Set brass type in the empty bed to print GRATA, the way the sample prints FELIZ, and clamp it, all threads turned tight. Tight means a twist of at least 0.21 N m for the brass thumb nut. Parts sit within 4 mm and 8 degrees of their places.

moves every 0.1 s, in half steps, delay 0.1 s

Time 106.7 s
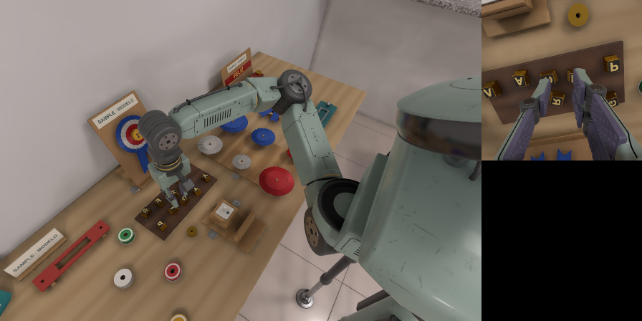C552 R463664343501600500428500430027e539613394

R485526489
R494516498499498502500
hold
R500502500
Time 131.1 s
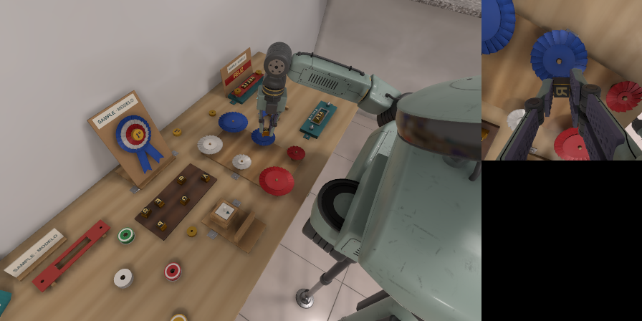C552 R533658409500600500600500490019e616618379

R612502580501528498500e540498460
R608500579501526498500e529478460
R611498582503526499500e522480468
R609498581503526499500e516498481
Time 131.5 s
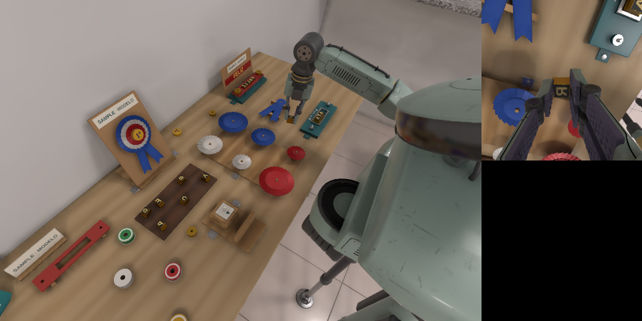C552 R556658426500600499596500471019e625618371

R605502577501524498500e507504494
R603508577501524498500e502508501
R589518567503522499500e500510506
R572530556503518499500e501518509
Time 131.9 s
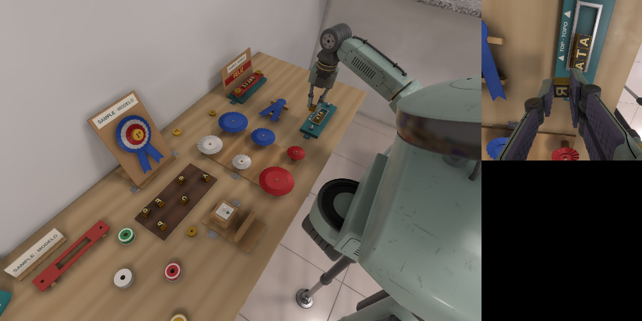C552 R579658442500600499589500454019e627618369

R554538542501514498500e501522509
R537542530501510498500e501522507
R517536518e501514503
R504524506e501510503
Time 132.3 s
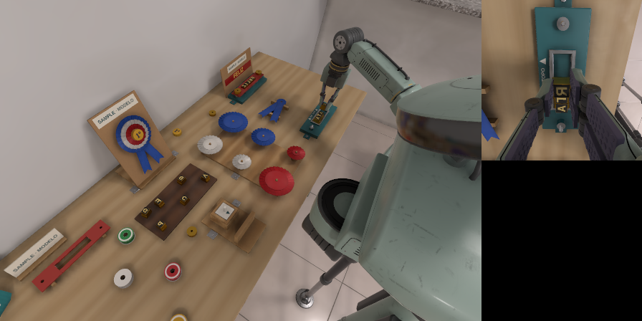C552 R592666451500600500583500445019e627622370

R499512502
hold
hold
hold
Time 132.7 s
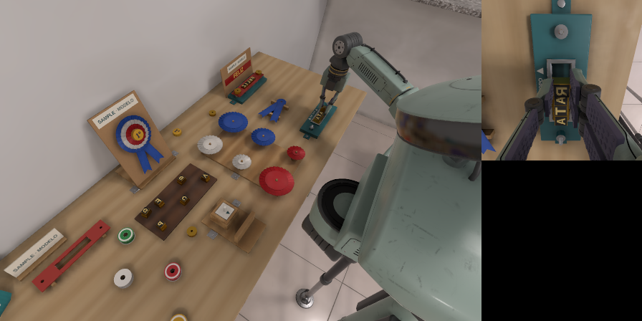C552 R592669452500600500583500444019e628624371

R499500497
hold
R499502497
R501506498
R501508498
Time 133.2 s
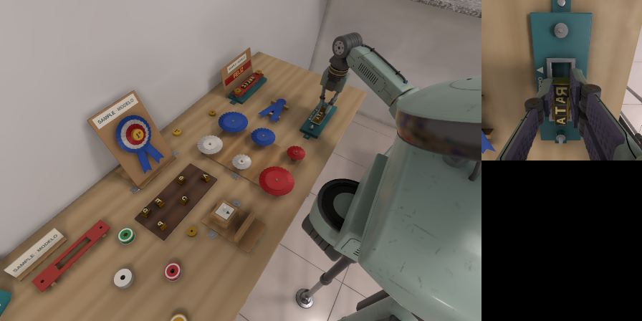C552 R592669452500600500583500444019e628624370

R500510500
R497510501
R497510501
R498508499
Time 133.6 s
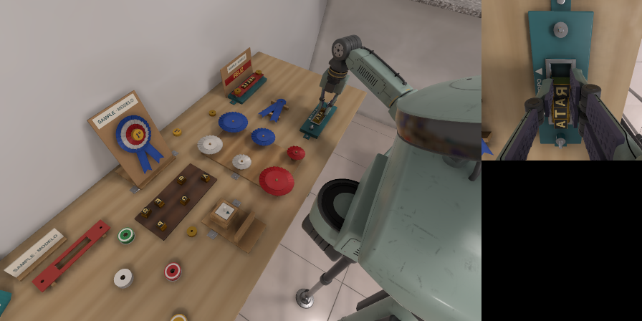C552 R592671452500600500583500444019e628625370

R499508497
R499506497
hold
hold
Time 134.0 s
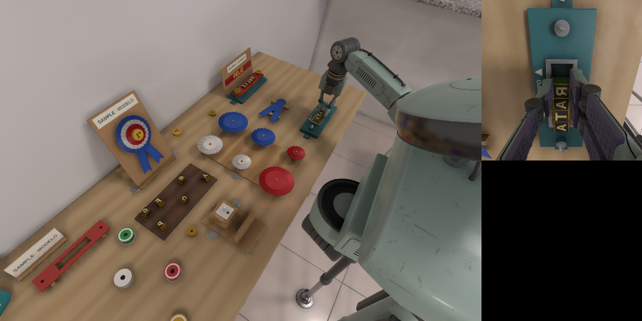C552 R592673451500600500583500444019e628626370

R500502500500500500510
R500502500500500500508
hold
hold
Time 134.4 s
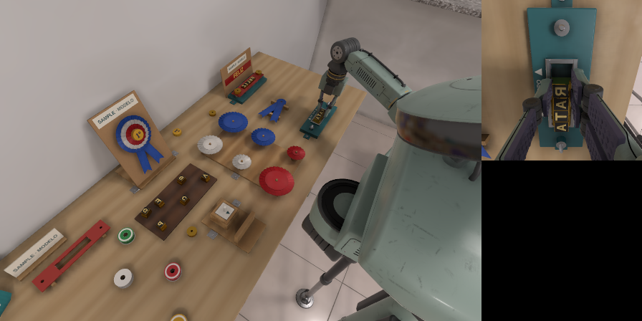C552 R592673451500600500583500444026e629626370

R498498499
R497482497
R492466494500496500500
R478450485500492500500e495472496
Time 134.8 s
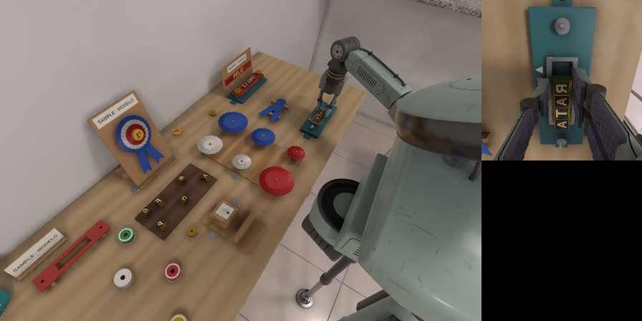C552 R591671451500600500583500445027e628626370

R462446471500488500500e496470494
R444458458500482500500e500476489
R427478446499476502500e501486492
R409494432499470502500e500490496
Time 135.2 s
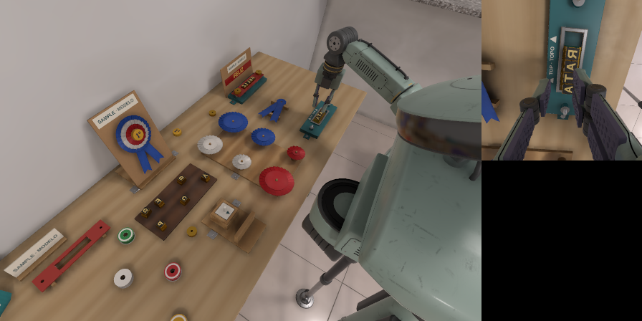C552 R582662444500600501589500454027e628620369

R397498423500466500500e497496501
R391500419498462499500e489496511
R389500418497462501500e481496520
R389500418497464501500e474494526
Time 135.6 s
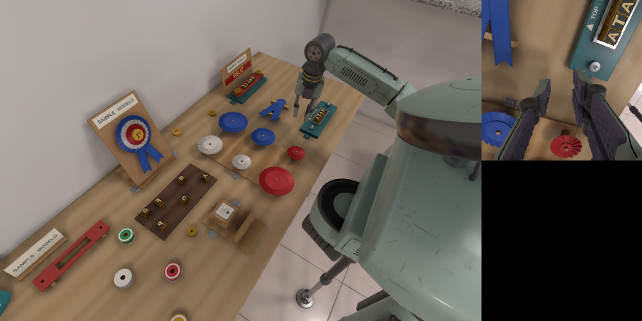C552 R561661428501600501597499478027e627619369

R393500419499464502500e468494530
R391500419499464502500e460492535
R389500418499464502500e450492542
R391500419497464501500e440488547
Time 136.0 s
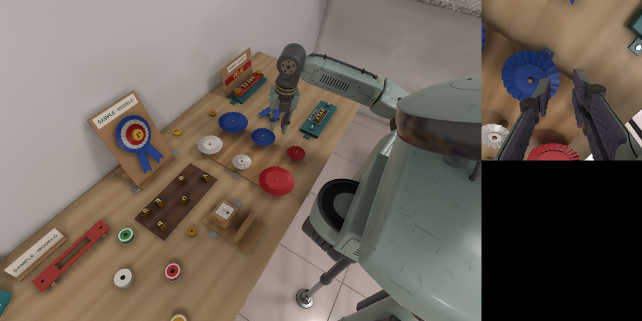C552 R538661411500600501600499503027e621617375

R389500418497462501500e428486548
R390500420499462502500e419488549
R389500418499464502500e409486547
R392500421499464502500e403482542
